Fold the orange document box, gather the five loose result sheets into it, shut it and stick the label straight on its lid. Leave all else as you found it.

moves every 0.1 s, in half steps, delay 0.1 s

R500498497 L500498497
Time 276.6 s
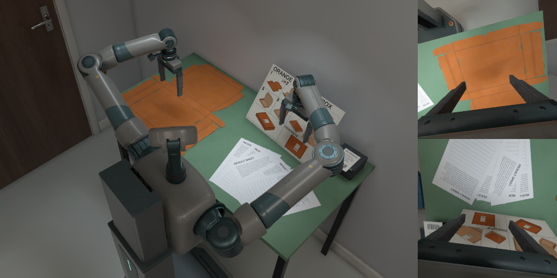C548 R594819550500600500437500578128e602763465 L459815618500600500437500578128e381761586

R500494497 L500494497
R500486497e499490504 L500486497e504486501
R500472497e499476504 L498472496e502472501
R500458497e499462504 L498458496e502458501
R498446496e497452503 L498446496e503448500
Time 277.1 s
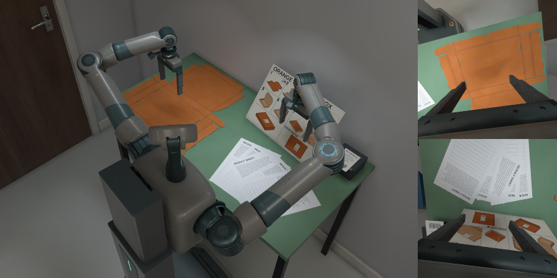C548 R594816550500600500437500578128e602760465 L459812618500600500437500578128e382759586

R498436496e496448505 L500436497e506440499
R500436497e496446505 L500436497e506438499
R500440497e496446505 L500438497e506438499
R500448497e498450506 L500446497e503446500
R500450497e498454506 L500448497e503448503
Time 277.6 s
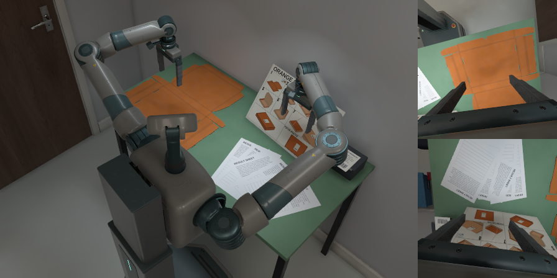C548 R594802550500600500437500578128e602748465 L459798618500600500437500578128e382747585

R500446497e498452506 L498446496e504446501
R500448497e499452504 L498448496e502448501
R498446496e497450503 L498446496e503446500
R498452496e499454504 L500450497e503450503
R500446497e498452506 L500446497e504446501
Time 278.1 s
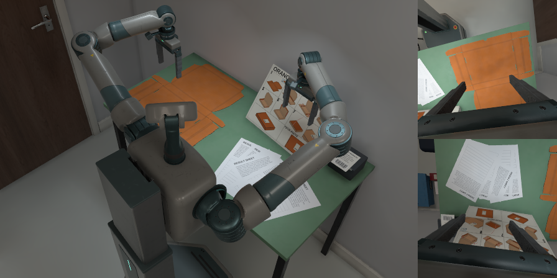C548 R594791550500600500437500578128e602737465 L459787618500600500437500578128e382735585

R500448497e498452506 L500446497e504446501
R500448497e498452506 L500448497e504448501
R498450496e499454504 L498448496e504448501
R500452497e499454504 L498452496e503450503
R500460497e502458504 L498460496e502456504
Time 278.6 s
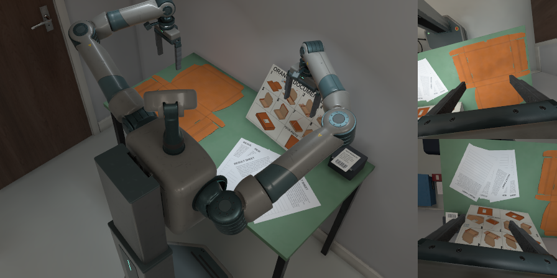C548 R594780550500600500437500578128e602725465 L459775619500600500437500578128e382724585

R500474497e499472504 L500474497
hold
hold
hold
hold
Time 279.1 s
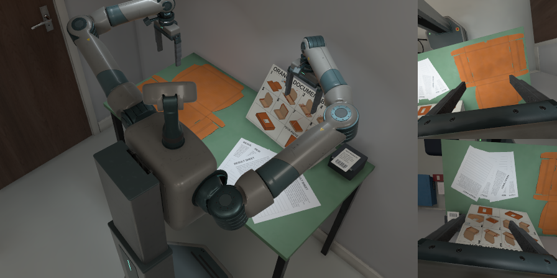C548 R594776550500600500437500578128e602719465 L459772619500600500437500578128e381718586

hold
B499501500
B497505501
B494512501
B490519502
B486526503
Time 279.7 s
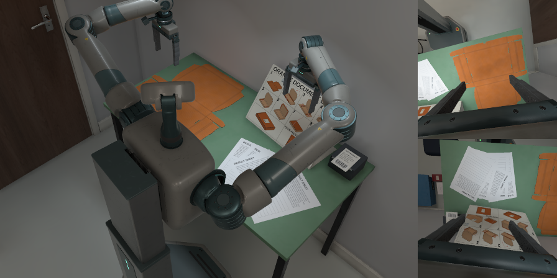C548 R592776551500600500437500578128e599719467 L457771619500600500437500578128e379719587

B482532503
B479538504
B476543505
B473548505
B471552505
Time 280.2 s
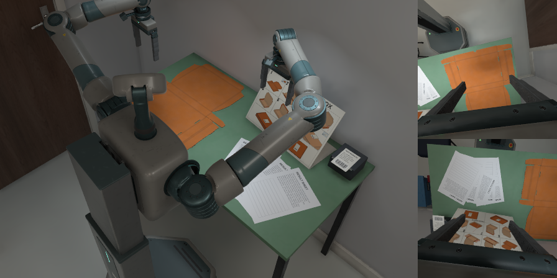C548 R567776562500600500436500577128e579719477 L431771629500600500436500577128e357719593

B469555506
B468558506
B467560506
R501498496 B466561507
B465562507
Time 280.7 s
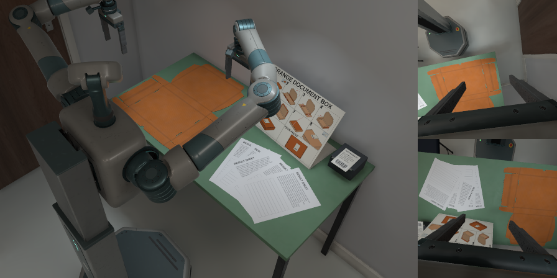C548 R531776578500600500434500575128e546719492 L393771641500600500434500575128e321719604

B466562507
B467560506
B468558506
B469555506
B471551506
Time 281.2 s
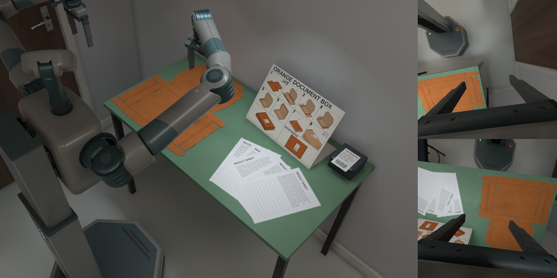C548 R493776593500600500432500574128e509719508 L353771653500600500432500574128e282718614

B474547505
B476543505
B479537504
B483531503
B487525503
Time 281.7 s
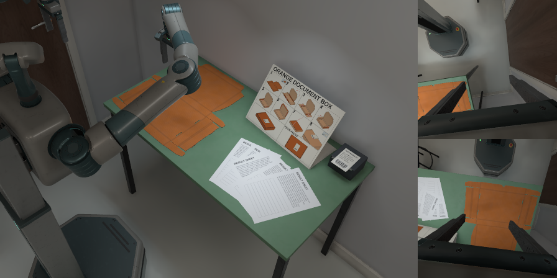C548 R464775604500600500431500572128e482719519 L324772661500600500431500572128e252718621

B490518502
B494511501
hold
hold
hold
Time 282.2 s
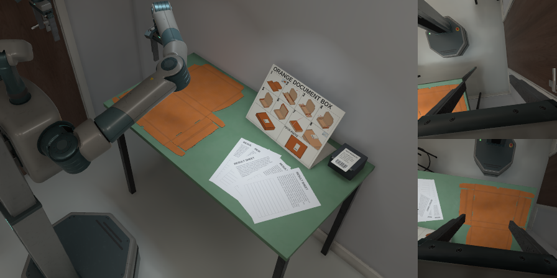C548 R457776607500600500431500572128e472719523 L316771664500600500431500572128e242718624

hold
hold
hold
hold
hold
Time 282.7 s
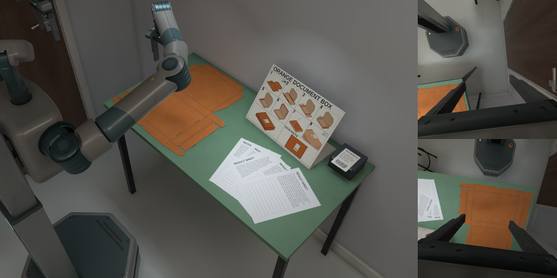C548 R457775607500600500431500572128e472719524 L316771664500600500431500572128e242718624

hold
R498498496
R493500499500502503500
R484502500502504507500
R476508504504506511500
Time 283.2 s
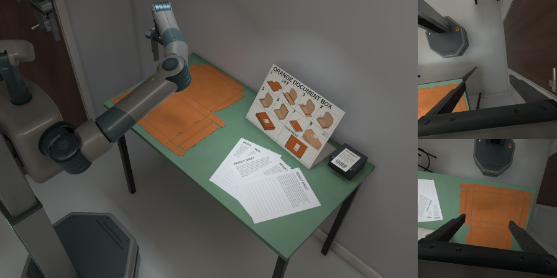C548 R456776607499600500431500573128e472719524 L316771664500600500431500572128e242718624

R466510506504508517500
R455512507506512524500e507520501
R444514508507516529500e510522498
R433512512507520535500e512528495
R422508513506524539500e514536496
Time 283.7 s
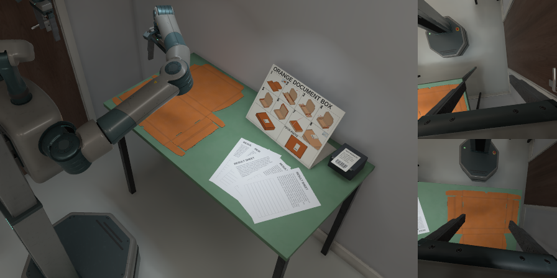C548 R448778609485599504438488577128e474723523 L316771664500600500431500572128e242718624

R413502516506528546500e515542497
R408492517502530554500e515546494
R403482516500534560500e518552491
R403468516495538566500e518556491
R403454516489542572500e520560485
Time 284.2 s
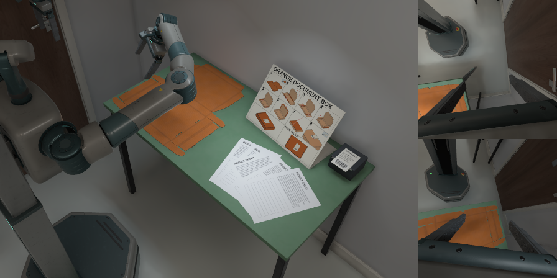C548 R426778613449585514469466589128e478731521 L316771664500600500431500572128e242718624

R411440517484546578500e521566484
R421426517478548583500e521570481
R435412519471548591500e519572480
R454400521465546596500
R478392523455546601500
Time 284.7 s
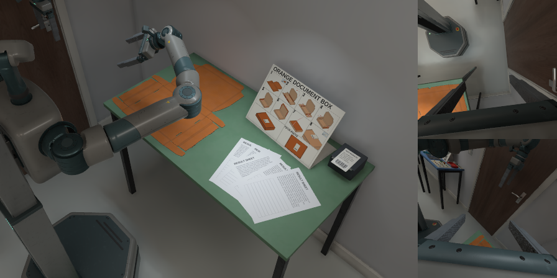C548 R408763618415545529522481596128e483744517 L316771664500600500431500572128e242718624

R502390525447542604500
R524400530440540606500e513574469
R537420536433536605500
R545446543427530600500
R543478549422524597500
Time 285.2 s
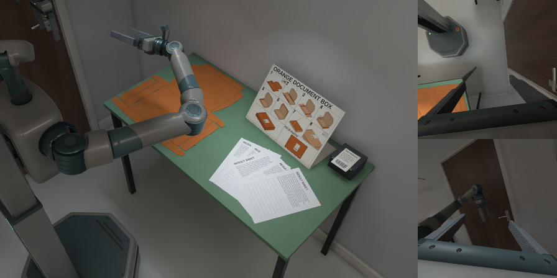C548 R410742626414493550540551576128e486760510 L316771664500600500431500572128e242718624

R539504556420520592500
R534530559419518588500
R529552558415516586500
R528572554414516584500
R524590549414518584500
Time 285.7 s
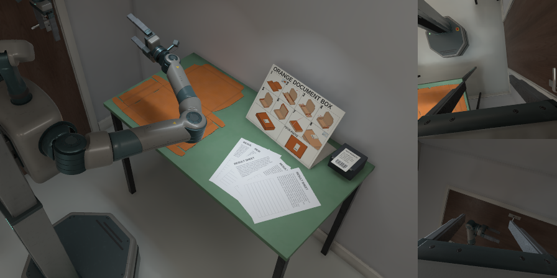C548 R419746639435479573491598520128e486768508 L316771664500600500431500572128e242718624

R524606543415518583500
R520620535417520584500
R518630525417524584500
R514644512415526583500e492520506
R511652499416530581500e494510508
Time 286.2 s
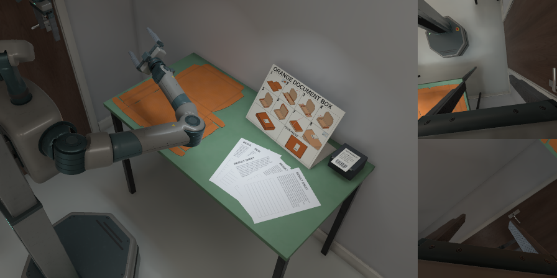C548 R423773649456499590430564467128e485774508 L316771664500600500431500572128e242718624

R515658489418536577500e495506506
R519664480416542573500e493504512
R535660474416548566500e493498515
R551644470421552551500e493484520
R568620468428554536500e493472528
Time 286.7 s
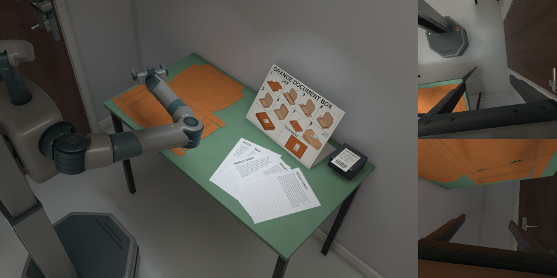C548 R429810646475539589403491477128e483777509 L316771664500600500431500572128e242718624

R578592466434552523500e490464534
R580570463439548514500e489460535
R576552456444544511500
R566540449447540508500
R556530442448536509500
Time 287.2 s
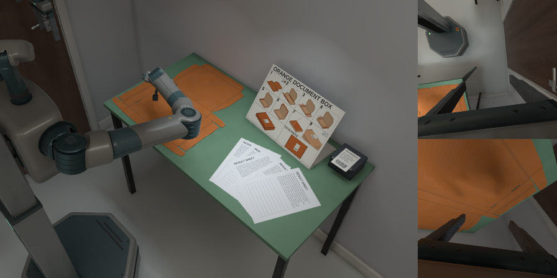C548 R446829638496575566406474524128e482770515 L316771664500600500431500572128e242718624

R544518438451532509500
R535510436454530508500
R525504435458528507500
R517498439461524506500
R512492439464522506500
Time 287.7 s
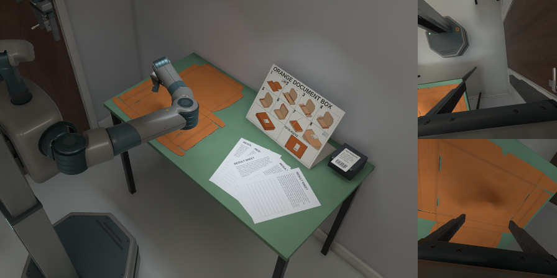C548 R455833625503594535418483554128e480763520 L316771664500600500431500572128e242718624

R508488444466518506500
R504486449469516506500
R500484453472514505500
R499482460478512505500
R498484465481510505500
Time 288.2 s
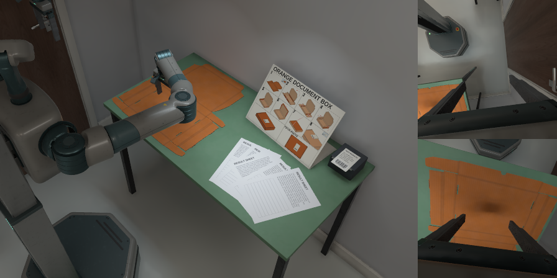C548 R456830613502599510427494568128e478758524 L316771664500600500431500572128e242718624

R499486470485508503500
R498488477487504503500
R498492483493502502500
hold
hold
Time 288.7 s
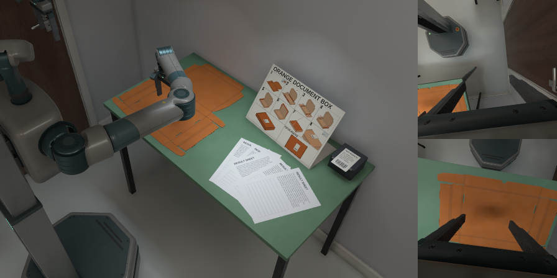C548 R456828608500600501430500571128e477756525 L316771664500600500431500572128e242718624

hold
hold
hold
R498496496
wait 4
L498500496
L497506497500498500500
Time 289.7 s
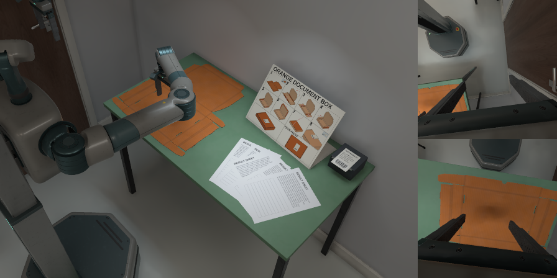C548 R456828608500600500430500571128e477756525 L316771664500600500431500572128e242718624

L493514496498496499500
L491526495498492499500
L490536494497490500500e492528504
L491548492496486499500e493532505
L492558491496486499500
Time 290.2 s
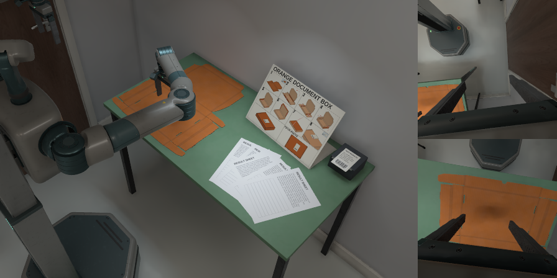C548 R456828608500600500430500571128e477756525 L315777663501600498427502568128e240723624

L496568486494484498500
L500578482493484499500
L508588478493482499500e497576513
L517594473493484499500e504582517
L531598466493484499500e512592520
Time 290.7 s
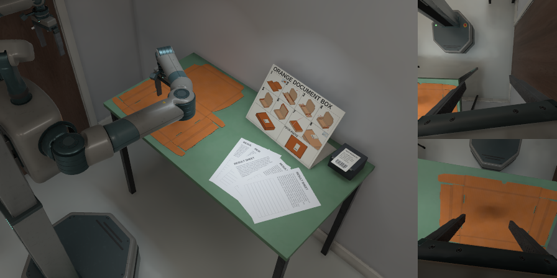C548 R456828608500600500430500571128e477756525 L315792661502600494420505559128e238737626

Re498502506 L543598458493486499500e522600524
L558600452493488499500e535610529
L573596447494492498500e545612530
L588590441494494498500e560606534
L600582433e571596536
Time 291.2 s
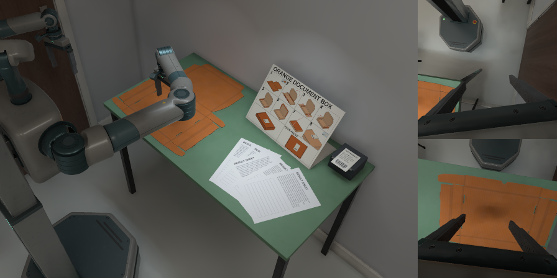C548 R456828608500600500430500571128e477756525 L327818651504599488414510549128e243758631

L610574428500500497500e586588538
L617564423503504497500e596578538
L619552417504506495500e603566536
L620540412507508495500e613552537
L618530411507508495500e620540535
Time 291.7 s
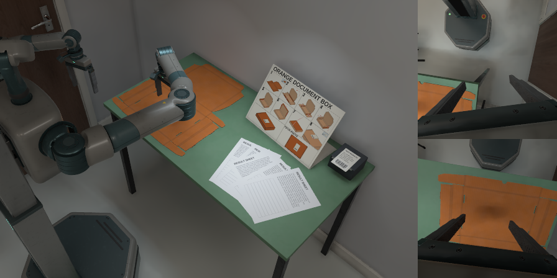C548 R456828608500600500430500571128e477756525 L350833637505599488414511550128e263777640

L613520412509510495500e624528533
L606512414512512495500e625518528
L596506416514512493500e623504524
L586500418515512492500e622492519
L577496423515512492500e615484515
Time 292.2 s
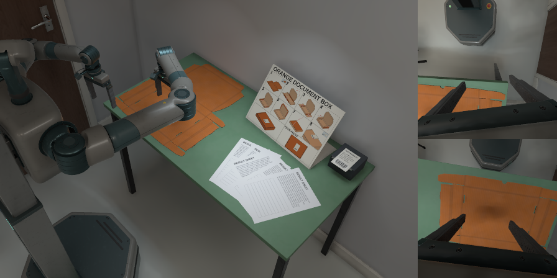C548 R456828608500600500430500571128e477756525 L378838616508600497419508558128e291783647

L567494429516514493500e612476513
L557492435516512493500e606470507
L547490443516512493500e596466504
L538490451514510493500e584466500
L530492458514510493500e575464497
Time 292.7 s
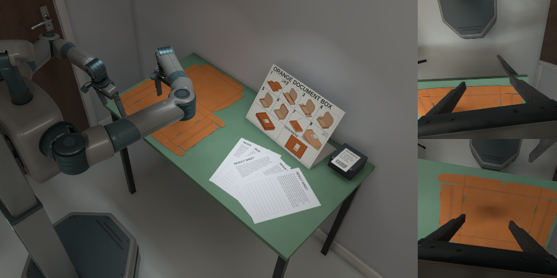C548 R456828608500600500430500571128e477756525 L392837601513599509426504567128e316778650

L525492464512508495500e564468498
L520492470511508496500e554472498
L515492476508506496500e545472496
L511494483507504498500e533478498
L507496488504504498500e521488497
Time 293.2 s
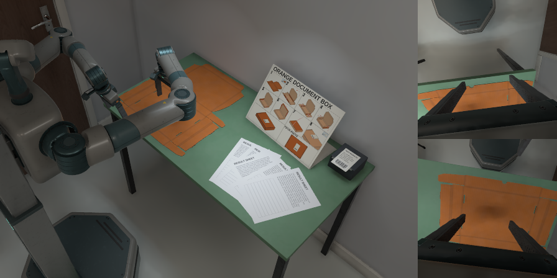C548 R456828608500600500430500571128e477756525 L397836595518597517430501571128e331770649

Le510494498
hold
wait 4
L498496496
hold
L498496496
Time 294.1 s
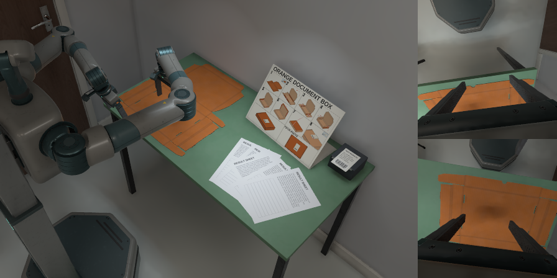C548 R456828608500600500430500571128e477756525 L398835594518597517431500572128e334768649

hold
hold
R489526507498502499482 L522534471511500491460
R479554516 L542568444518500481460
R471578525 L549592416525500476466
R474576525e466544534 L540588408525500474500
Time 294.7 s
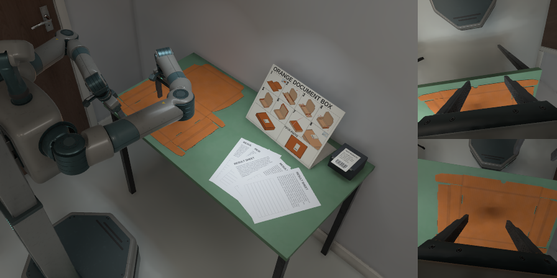C548 R454832609500600500430500572110e475758527 L401841590523595522431500572087e341774646

R482552516e476528522 L523560428518500481500
L509526461509500489500
hold
hold
hold
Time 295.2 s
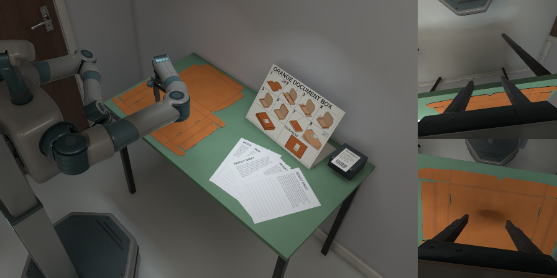C548 R451842613500600499431501572110e471764531 L406852577534588533431500572079e356790634

hold
hold
hold
R497538500 L494508482504500495500
R496578502502498501500 L490518465511500491500e530534467
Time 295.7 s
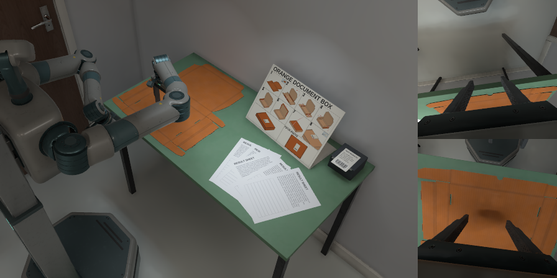C548 R451843613500600500431500572110e471764531 L406853577534588533431500572079e356790634

R497592500 L487524450513500487500e553534453
R498568496 L488524449514500486500e563526446
R487536471 L487524447512500486500e559526442
R474518444 L485524446512500486500e578506435
R464520421 L487524447513500487500e613468417
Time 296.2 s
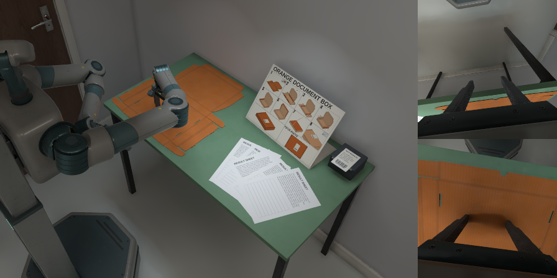C548 R450856612500600500430500571110e469772531 L403858567543581541431500572079e366797624

R465520414 L488522449513500487500e644434393
R465520411 L488522451513500487500e647424367
R463520410 L487522456512500489500e629434358
R461520410497502503500 L490514471508498494500e581458396
R459520411 L495506488504498498500
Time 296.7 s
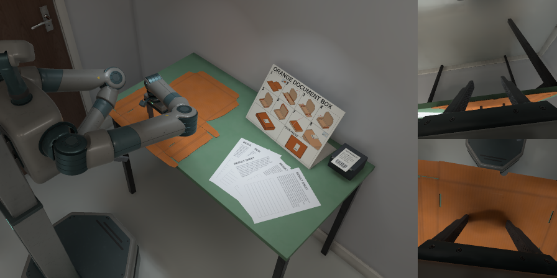C548 R442856594501600501430500571110e478772520 L401864556552571548431501573079e395787599

R461520413
R463520420e522510458
R473518441e514510470
R485518464 L498498499
hold
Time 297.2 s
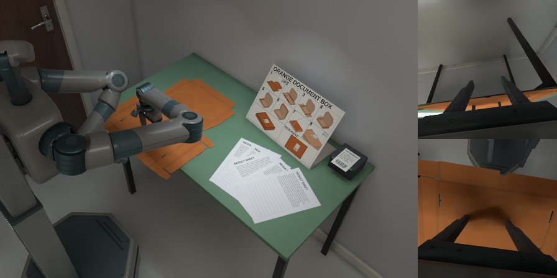C548 R436856580501600501430500572110e483772512 L401864555551570549431500572079e400785592

R495518488
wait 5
L497498500
hold
hold
hold
L514496517e487488531
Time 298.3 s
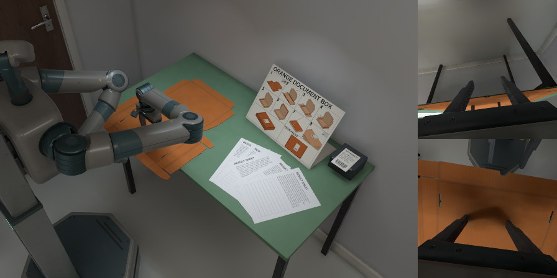C548 R436856579501600501430500572110e484772511 L400864555551571549431500572079e400785592

L527490533e475482558
L532474540e467478571
L528456532e469476565
L525440526
L528434526
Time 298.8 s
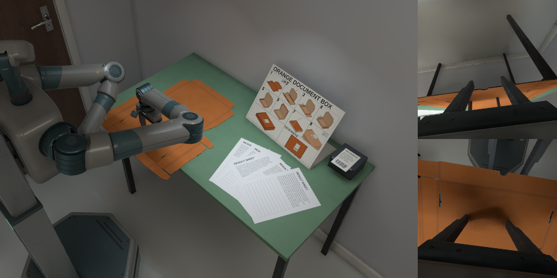C548 R436856579500600501430500572109e484772511 L405859561550571549431500572079e395782602

L542436540
L554448550e485418550
L562466560e479422550
L564480561e477432546
L556510555
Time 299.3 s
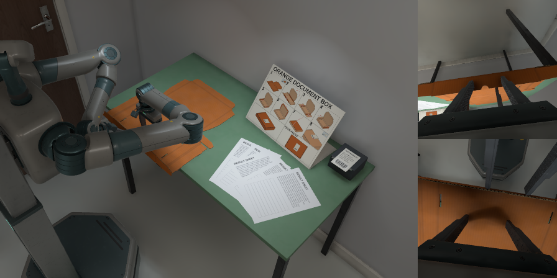C548 R436856579500600501430500572109e484772511 L414848570550572548431500573079e391768612

L545536543
L528534529
L517528520
L517526520
hold
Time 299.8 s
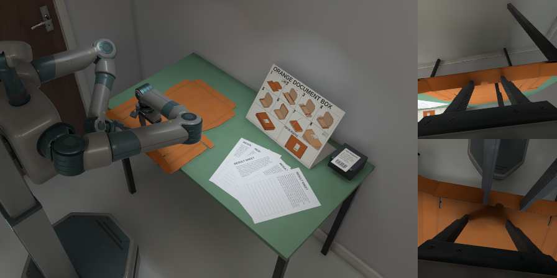C548 R436856579501600501430500572109e484772511 L420850574551571548432500573079e388764617

hold
hold
hold
hold
L514524517
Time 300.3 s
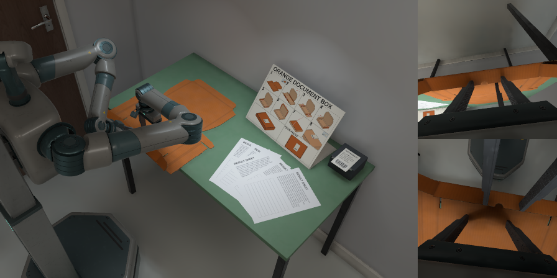C548 R436856579501600501430500572109e484772511 L420850575551571548432500573079e388764618

L514526517
hold
hold
hold
hold
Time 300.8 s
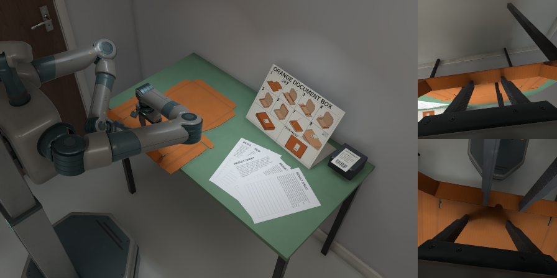C548 R436856579501600501430500572109e484772511 L420851575551571548432500573079e388764618

hold
hold
L507512511
L491484495e509492492
L469454474e519488480
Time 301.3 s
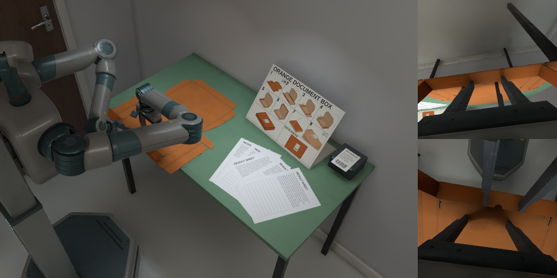C548 R436856579500600501430500572109e484772511 L420851575551571548431500573079e388764618

L444448451e531504463
L433458436e535532449
L447480451e527534458
hold
L492498494
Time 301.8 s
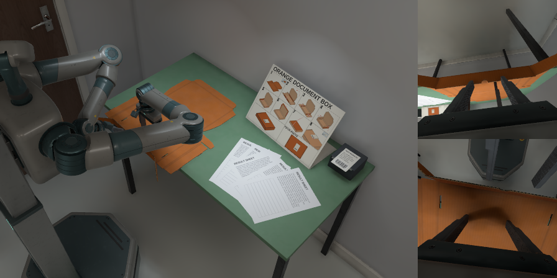C548 R436856579500600500430500572109e484772511 L410843565551571549431500572079e394767610

hold
hold
hold
hold
L497502500
hold
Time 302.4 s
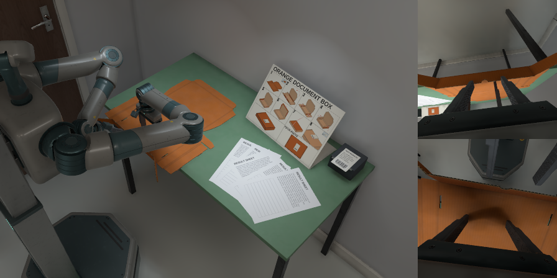C548 R436856579500600500430500572109e484772511 L410843565551571549431500572079e394768609

hold
hold
R514478496505502507500 L511488512481502523500
R534438500513502513500 L522476524461502543500
R566406508523502522500 L534474534447502557500
